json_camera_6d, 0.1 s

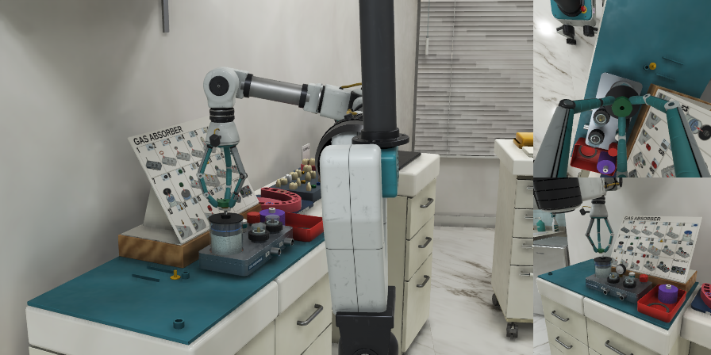R -104 60 1743, 1 97 24, -77 -14 62, 32, tips 0 -21 198, 18 11 199, -21 12 199. Base. Camera 665, -1 -97 -24
{"arm": {"position": [-0.104, 0.060, 1.743], "rotation": [-0.635, 0.192, -0.749, -0.773, -0.142, 0.619], "gripper": 0.032, "thumb": [0.000, -0.021, 0.198], "index": [0.018, 0.011, 0.199], "middle": [-0.021, 0.012, 0.199]}, "base": [0.000, 0.000, 0.000]}

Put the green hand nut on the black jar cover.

{"arm": {"position": [-0.102, 0.061, 1.752], "rotation": [-0.499, 0.212, -0.840, -0.867, -0.107, 0.488], "gripper": 0.016, "thumb": [0.000, -0.009, 0.195], "index": [-0.002, 0.002, 0.192], "middle": [-0.001, 0.001, 0.192]}, "base": [0.000, 0.000, 0.000]}
